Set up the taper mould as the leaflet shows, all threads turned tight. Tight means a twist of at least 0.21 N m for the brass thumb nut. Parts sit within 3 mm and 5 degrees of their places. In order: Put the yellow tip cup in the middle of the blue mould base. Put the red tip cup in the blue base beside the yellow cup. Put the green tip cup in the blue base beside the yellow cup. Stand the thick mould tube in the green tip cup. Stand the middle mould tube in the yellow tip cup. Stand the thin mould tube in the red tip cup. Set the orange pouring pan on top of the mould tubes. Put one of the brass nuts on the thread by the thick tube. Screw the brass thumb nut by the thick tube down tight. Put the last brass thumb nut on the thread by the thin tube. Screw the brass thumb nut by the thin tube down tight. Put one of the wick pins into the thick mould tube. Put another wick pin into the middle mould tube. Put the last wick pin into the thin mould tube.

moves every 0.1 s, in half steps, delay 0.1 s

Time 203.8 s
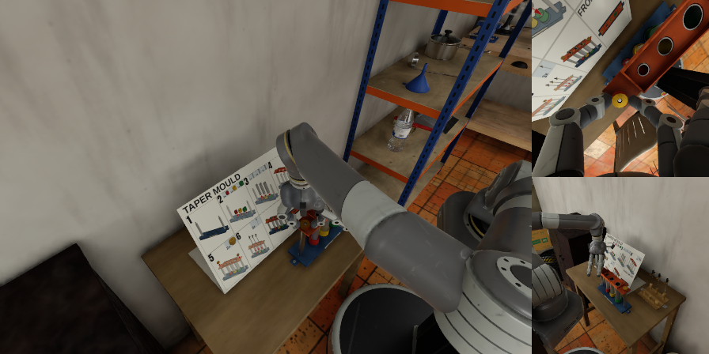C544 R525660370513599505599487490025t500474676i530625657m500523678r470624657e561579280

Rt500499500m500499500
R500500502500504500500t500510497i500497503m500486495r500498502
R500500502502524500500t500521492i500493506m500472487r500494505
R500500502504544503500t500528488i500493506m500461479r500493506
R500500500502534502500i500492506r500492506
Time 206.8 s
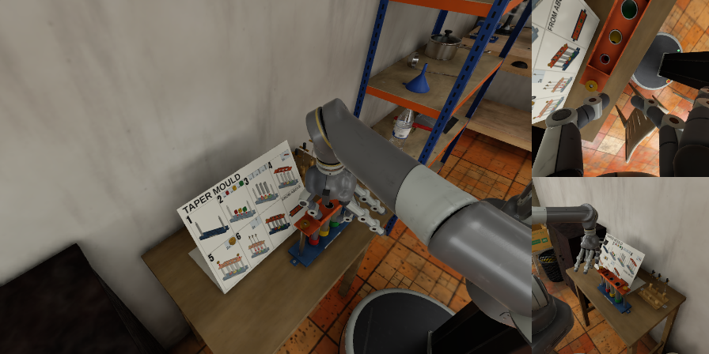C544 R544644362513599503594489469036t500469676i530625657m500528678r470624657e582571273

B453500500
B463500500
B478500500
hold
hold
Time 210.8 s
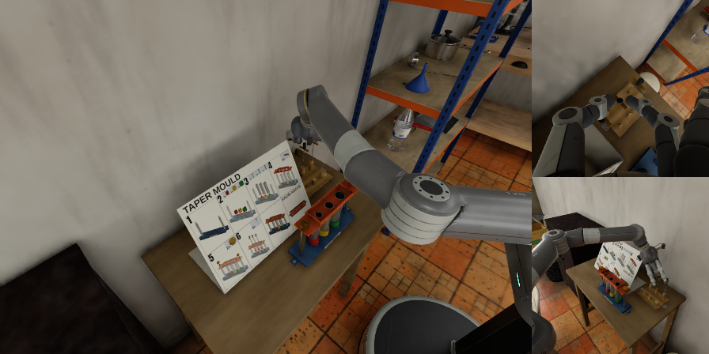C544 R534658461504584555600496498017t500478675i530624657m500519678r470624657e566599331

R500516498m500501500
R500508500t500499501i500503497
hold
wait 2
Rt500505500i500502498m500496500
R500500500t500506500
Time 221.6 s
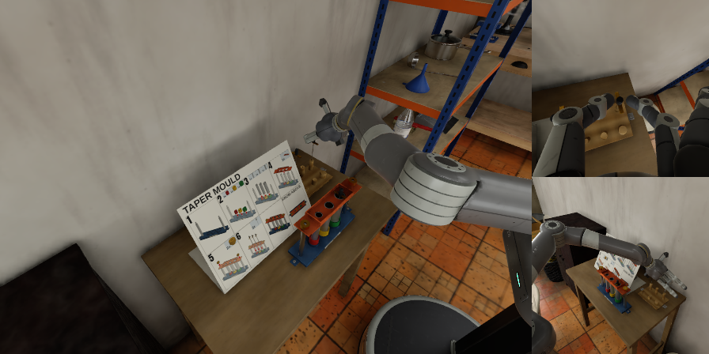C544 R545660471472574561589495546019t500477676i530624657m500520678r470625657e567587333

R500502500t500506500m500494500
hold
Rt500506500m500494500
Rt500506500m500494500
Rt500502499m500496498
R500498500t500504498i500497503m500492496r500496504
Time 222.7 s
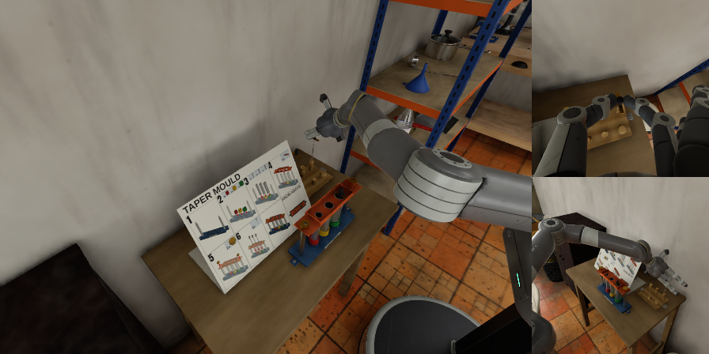C544 R545654471472574561589496546008t500483676i530617664m500514678r470616664e568583332

R498452498e507474495
R497442479498500500500i500496502r500497502e507470479
R493434458
R490432438
R491436421i500495503r500497501
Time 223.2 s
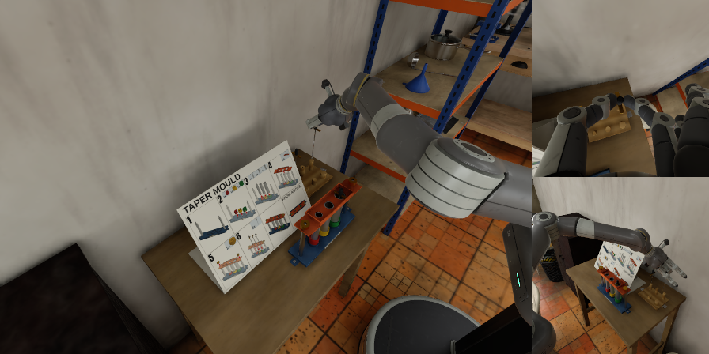C544 R544639465472574561589496546008t500483676i530609668m500514678r470611668e571573323

R490442411500500500500e520474412
R492448410r500497502e525478411
R495452408e529482411
R497456404e533486410
R500462401498500500500e537492409
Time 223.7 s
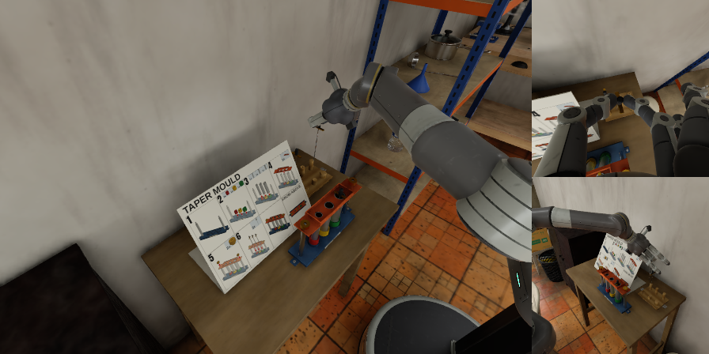C544 R542624441471574561589496546008t500483676i530605671m500514678r470607670e579567299

R500464401e539498409
R504470401e543504410
R507474398e549510409
R509482396
R511488396
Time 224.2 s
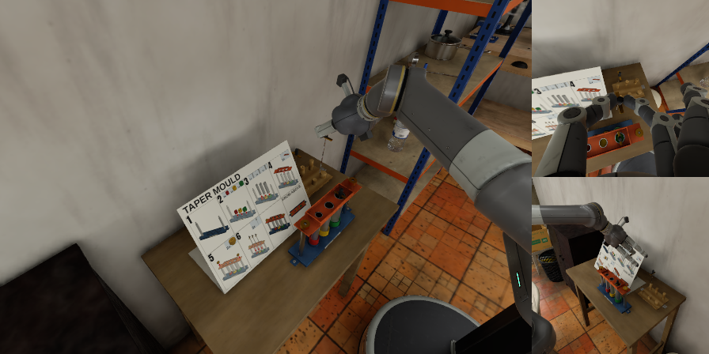C544 R543615413471574560588497547008t500483676i530605671m500514678r470607671e592569274

R514498401
R515508407
R510524437
R507536469498500500500
R502528490
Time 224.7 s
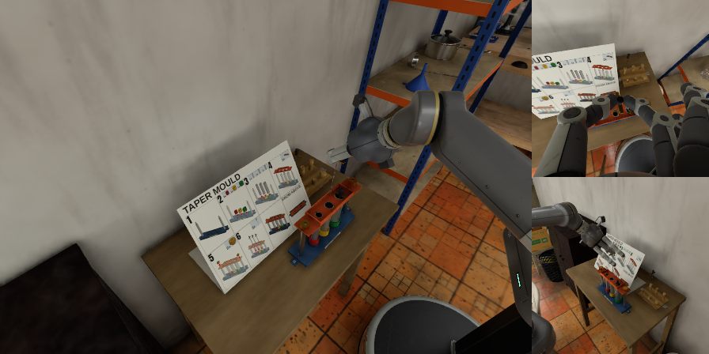C544 R547617390471574561588497547008t500483676i530605671m500514678r470607671e604576257

hold
R500500500500500500500
hold
R500502500
R500506498
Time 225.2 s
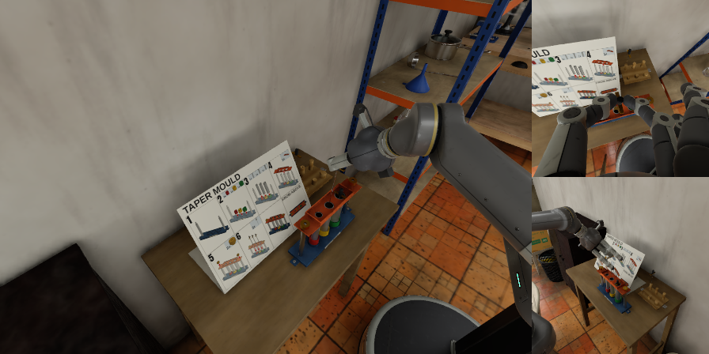C544 R547620390471574560589497546008t500483676i530605671m500514678r470607671e604577257

R498510498502498498500
R498512500
R500516500
R500536500
R500560500
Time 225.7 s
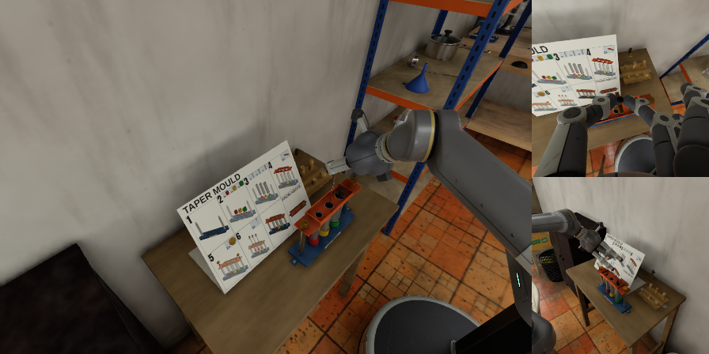C544 R547623390471574561588496547008t500483676i530605671m500514678r470607671e603580256

R500578500502500500500
R500584500e491556492
R502584500e491556494
R502580500e492548497
R502564500e494540499
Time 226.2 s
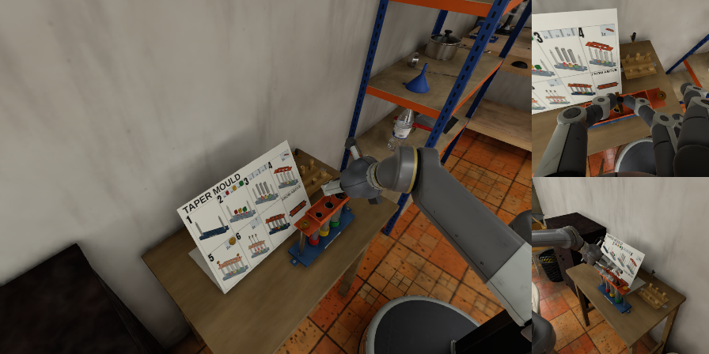C544 R547645390471573561588495547008t500483676i530605671m500514678r470607671e601594255

R500548498
R500536500
R500526500
R502520500
R502514500
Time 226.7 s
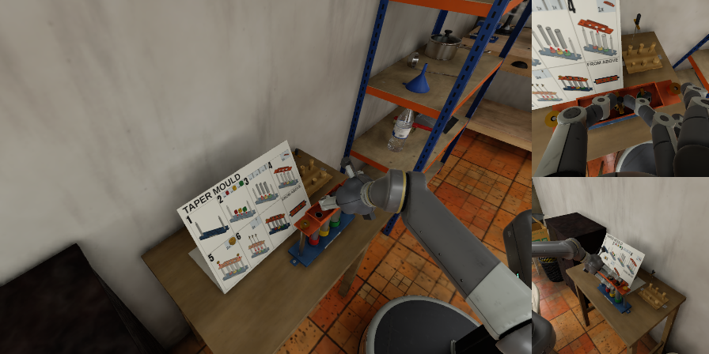C544 R547657390471573561588496547008t500483676i530605671m500514678r470606671e600600254

R500510500
R500508500
R500504500
hold
R500500500
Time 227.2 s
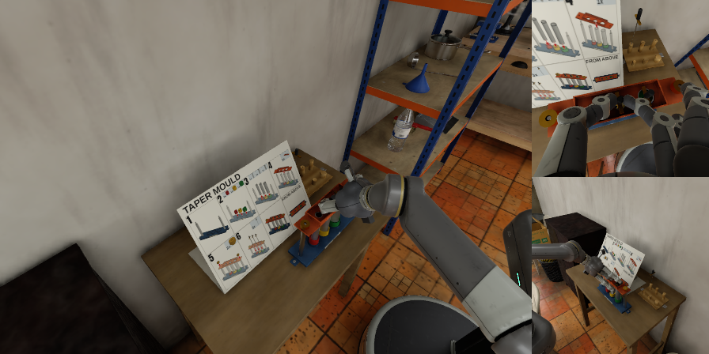C544 R547659390471574561588496547008t500483676i530605671m500514679r470607671e600601254

hold
Rt500504499m500494498
Rt500501500m500498500
R500498500t500499500m500501500
Rt500498500m500502500
Rt500496500m500503500
Rt500496500m500504500
Rt500498500i500505497r500504497
Rt500501499i500512492m500500499r500511492
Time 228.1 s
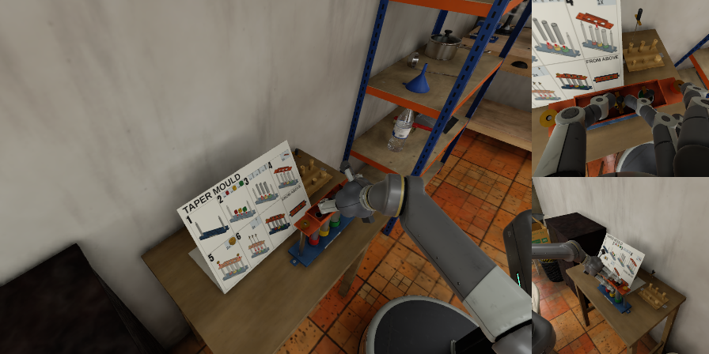C544 R547659389471574561588496547016t500479676i530605671m500518679r470607671e600601254

R500486502498498500500t500498499i500514490m500503499r500514490
R499464506498492500500i500512491r500512491
R494452525496482497500t500497500i500508493r500508494
R485450554497472495500i500505496r500504496
R477456579495464495500i500503497r500503498
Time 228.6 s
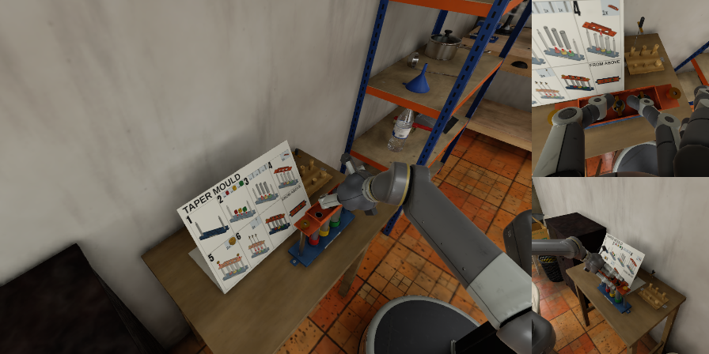C544 R546651393466575557583495556021t500477676i530622659m500521678r470623659e594589262

R475460593494462497500e427414622
R472464599496462497500i500501499
R471470601498462500500
R471476601498460502500
R473484601498460502500e467460655
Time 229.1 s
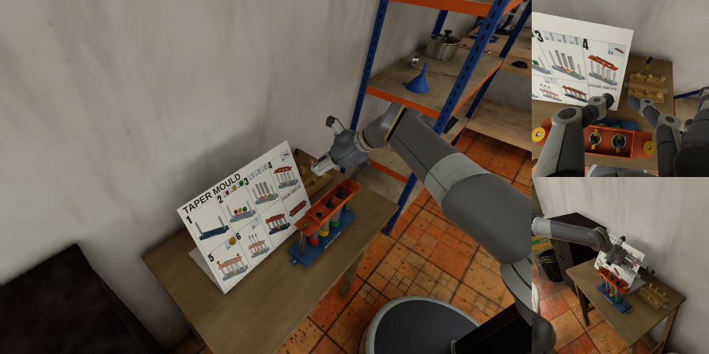C544 R538641419451578539558495581022t500477676i530625657m500522678r470624657e578567299

R474494597498462502500e474484648
R475504589500462502500e486488646
R478510586499460504500e496492647
R481522582499456504500
R482536574501454506500
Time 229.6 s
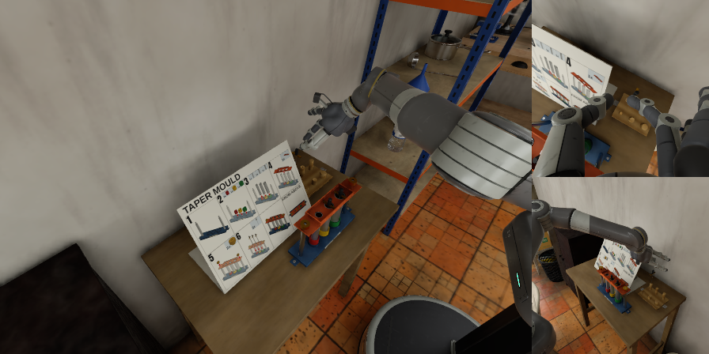C544 R531641444439578518524497597022t500477676i530624657m500522678r470624657e575564340

R487544555501458508500
R493546533501464508500
R496532513501478504500
R498514502502492502500
R499504496
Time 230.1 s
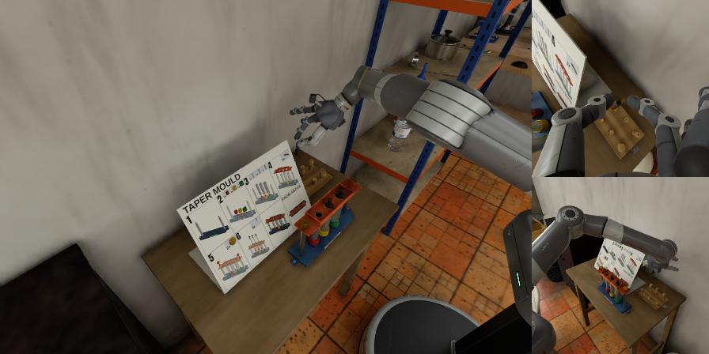C544 R528650454433574498493496600022t500477676i530624657m500522678r470624657e579569361

hold
hold
hold
hold
R500502500
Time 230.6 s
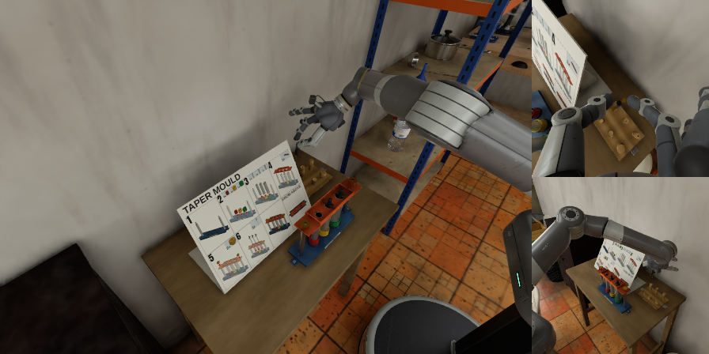C544 R528650454433574499493496600022t500477676i530624657m500522678r470624657e578569361

R500502500
hold
hold
R500516500t500501500m500498500
R500534500t500504499i500496503m500494498r500495504e493522505
R500540500t500501499i500500501m500498499r500499500e491526505
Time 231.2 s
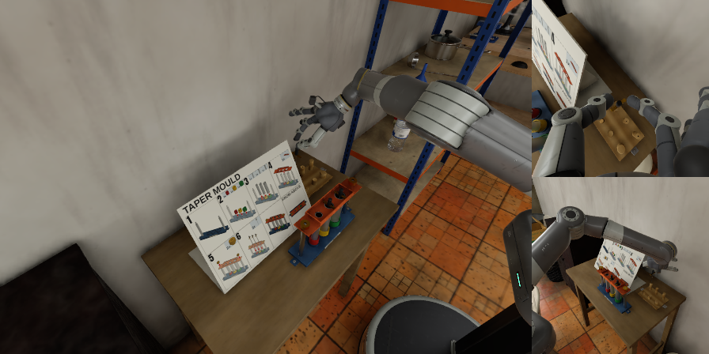C544 R528653454433574498493496600020t500477676i530624657m500521678r470624657e578571362

R500534500t500504499i500497503m500495498r500495504e493522505
R500524500t500499501i500502499m500502501r500503497
R500514500r500503498
R500506500
hold
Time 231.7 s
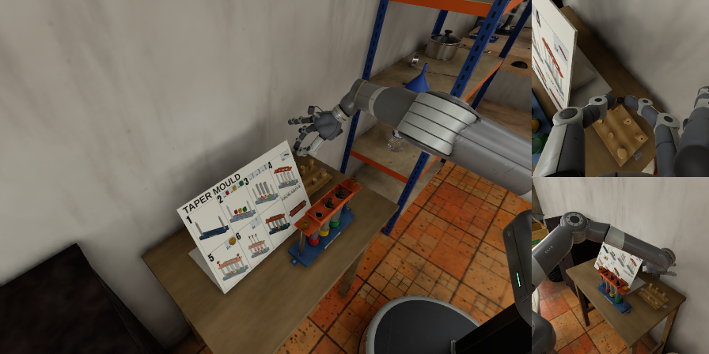C544 R528660454433574498493496600018t500478676i530625657m500519678r470624657e577575362

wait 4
R500498500
hold
hold
hold
R500502500t500505500m500496500
hold
Rt500505500m500496500
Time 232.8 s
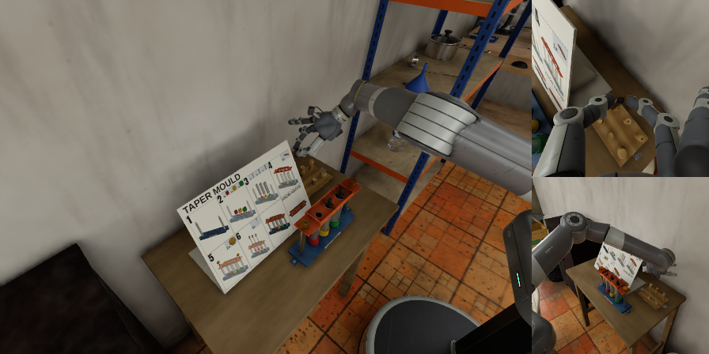C544 R528660454433574499493496600013t500481676i530625657m500517678r470625657e577575362

Rt500505500m500496500
Rt500505500m500496500
R500498500t500502499m500498499
R500486500t500503498i500497503m500494497r500495504
R500472500i500494506r500493506
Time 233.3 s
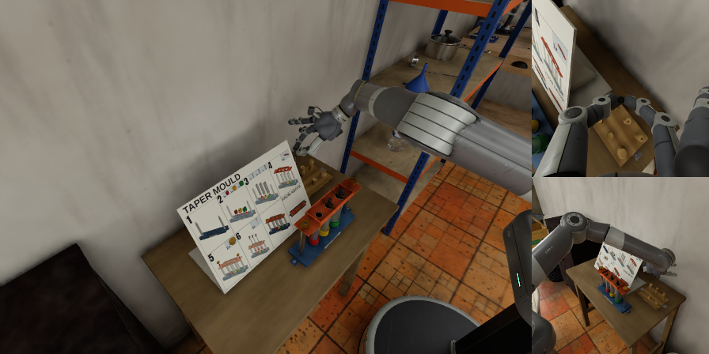C544 R528659454433574499493496600009t500484676i530624657m500515678r470623658e577574362

R502464498t500505499i500492507m500493498r500493506
R500462500i500493506r500492506
R500460500r500492506
R500456498t500504498i500497502r500493505e505482493
R503442492r500494504e506474487
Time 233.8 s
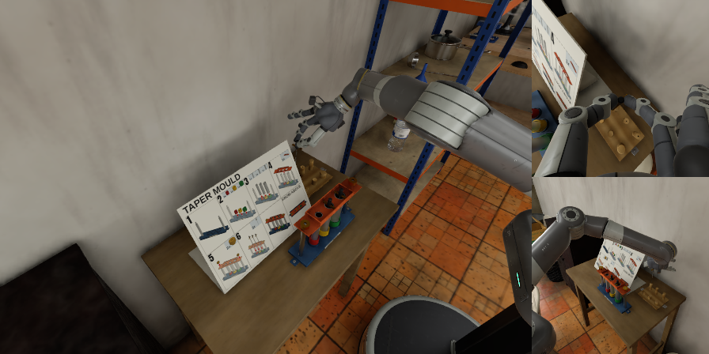C544 R528648454433574499493496600008t500484676i530615665m500515678r470612667e579568360

R505430483e510460477
R512424463i500497502e515444460
R520426442i500496503r500497501e515440444
R522434427498498498500
R521442418
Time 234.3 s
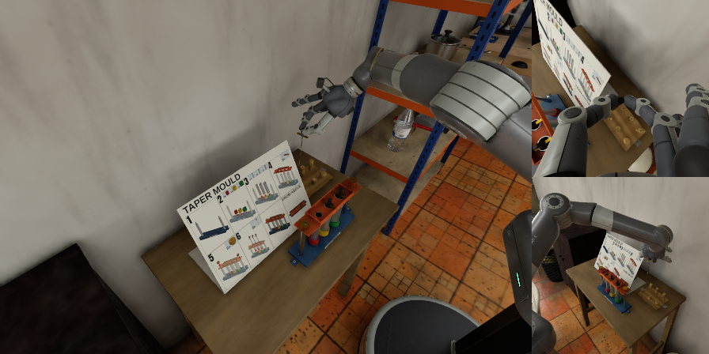C544 R532629442433574499493495600008t500484676i530611668m500515678r470606670e582554347

R520450414
R520456412e526452415
R519462408
R516466405
R514472403498500498500
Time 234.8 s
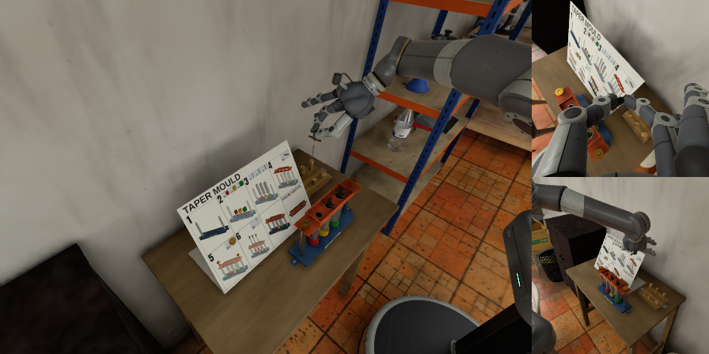C544 R537617418433574499493496600008t500484676i530610669m500515678r470606670e591540323

R512478401e534480402
R507484398e532492402
R502490399500498498500e534498404
R502502403e531508408
R498514411498498498500
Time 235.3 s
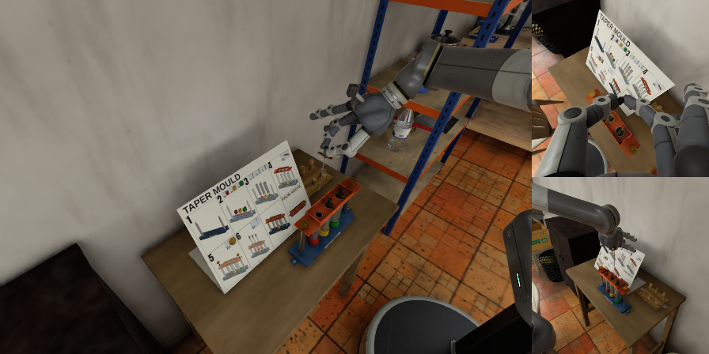C544 R539614391434575499494495600008t500484676i530610669m500515678r470606670e600538296

R496528441
R496536473
R499524494
R500508500
hold
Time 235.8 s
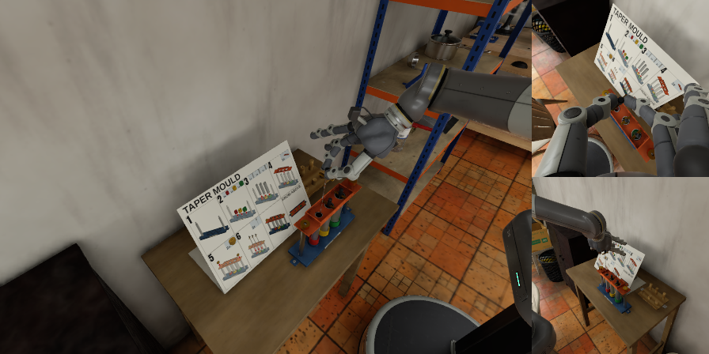C544 R539620382434575498493496600008t500484676i530610669m500515678r470606670e601541290

hold
R498506500504506499500
R499512496508512499500
R499512494
R500514498504504501500
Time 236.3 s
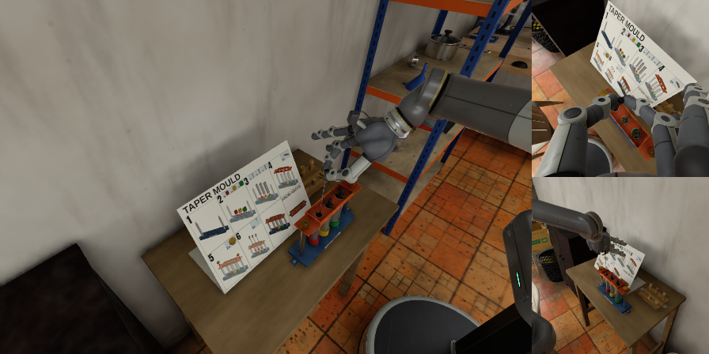C544 R538621381435576504498492600008t500484676i530610669m500515678r470606670e600545284

R501536504
R500560500
R500578500e466532511
R502586502e460542512
R502584500e462542512
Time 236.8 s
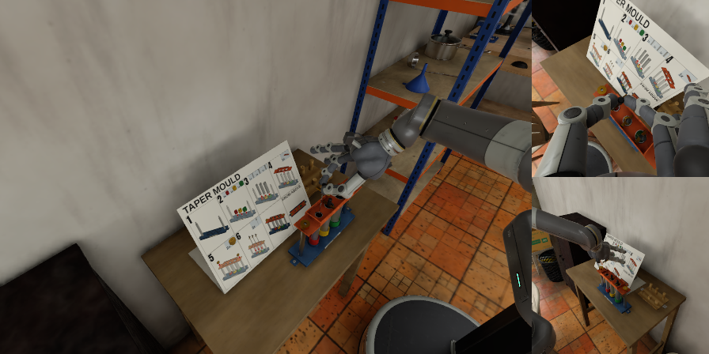C544 R538638382435575505499492600008t500484676i530610669m500515678r470606670e593553286

R502580498e466540513
R502566500e472536510
R500550500e479530507
R500534500e485522506
R500524500e489516504
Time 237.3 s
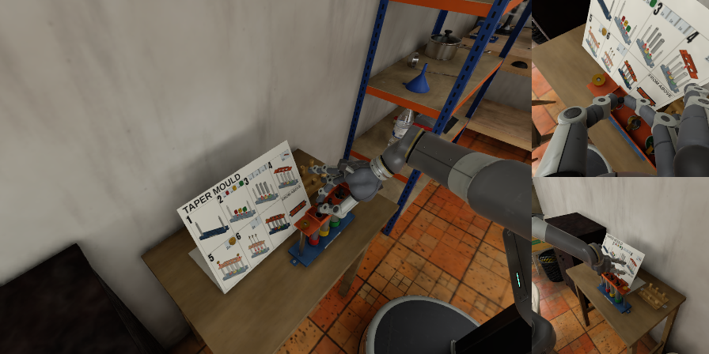C544 R538654382435575505499492600008t500484676i530610669m500515678r470606670e587561288

R502518500e491514503
R502514500
R500512500
R500508500
R500504500
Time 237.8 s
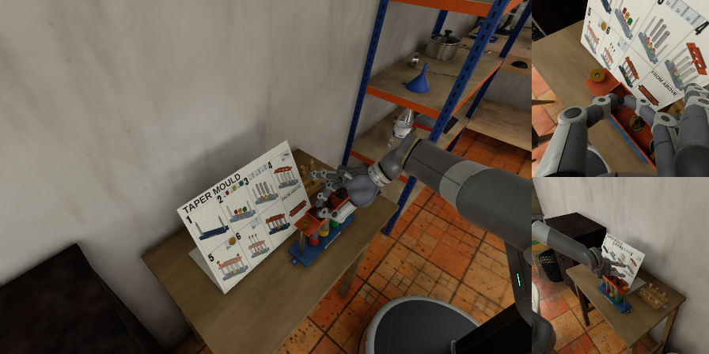C544 R538659382435575506499492600008t500484676i530610669m500515678r470606670e584565289

hold
hold
hold
hold
Rt500502500m500496499
